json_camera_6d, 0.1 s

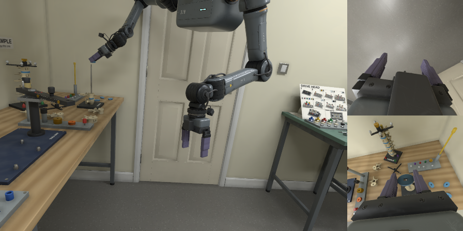R -505 -351 1274, -83 55 11, -7 -29 95, 43. L 77 124 758, -4 98 21, -58 -19 79, 94. Base. Camera 1213, 11 -95 -29
{"right": {"position": [-0.505, -0.351, 1.274], "rotation": [-0.555, -0.783, -0.282, -0.070, -0.294, 0.953], "gripper": 0.043}, "left": {"position": [0.077, 0.124, 0.758], "rotation": [-0.810, 0.087, -0.580, -0.584, -0.194, 0.788], "gripper": 0.094}, "base": [0.000, 0.000, 0.000]}

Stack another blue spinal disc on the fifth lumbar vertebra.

{"right": {"position": [-0.516, -0.350, 1.274], "rotation": [-0.556, -0.782, -0.280, -0.067, -0.294, 0.953], "gripper": 0.034}, "left": {"position": [0.077, 0.124, 0.758], "rotation": [-0.810, 0.087, -0.580, -0.584, -0.194, 0.788], "gripper": 0.094}, "base": [0.000, 0.000, 0.000]}
